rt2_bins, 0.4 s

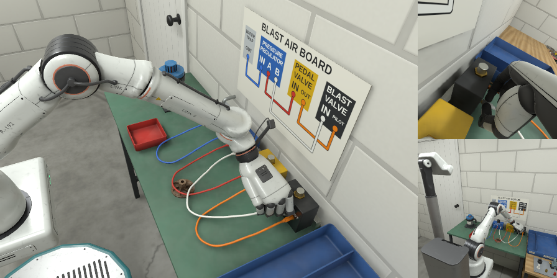R 773 -248 39, 21 -5 -98, 6 -100 7, 0, tips 25 54 155, 26 79 157, 9 63 91, -14 60 81, -31 59 74. Base. Camera 353 -635 796, 33 66 -67, 90 -44 1

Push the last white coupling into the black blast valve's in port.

0 137 130 130 112 128 128 254 128 128 128 128 128 128 128 128 127 127 129 127 128 128 128 128 128 128
